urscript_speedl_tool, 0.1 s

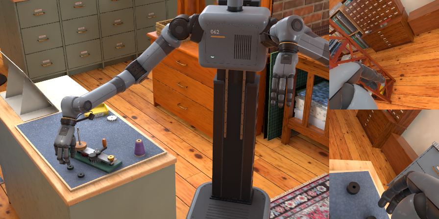R -424 1029 1603, 0 100 0, -30 0 -95, 33, tips 17 22 124, 26 72 125, 6 71 124, -13 40 67. L 352 652 1368, 1 100 0, 28 0 96, 96, tips 17 13 122, 29 -106 123, 6 -107 125, -18 -107 121. Base. Camera 1094, -1 45 89, 100 3 0

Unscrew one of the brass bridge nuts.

speedl(in_tool([0.065, -0.020, -0.145, 0.07, -0.04, 0.62]), a=5) # right
rq_move(155) # right
set_thumb([0.000, 0.000, 0.000]) # right
set_index([0.000, 0.000, 0.000]) # right
set_middle([0.000, 0.000, 0.000]) # right
set_ring([0.000, 0.000, 0.000]) # right
speedl(in_tool([0.000, 0.000, 0.000, 0.00, 0.00, 0.00]), a=5) # left
rq_move(0) # left
set_thumb([0.000, 0.000, 0.000]) # left
set_index([0.000, 0.000, 0.000]) # left
set_middle([0.000, 0.000, 0.000]) # left
set_ring([0.000, 0.000, 0.000]) # left
set_base([0.000, 0.000, 0.00])
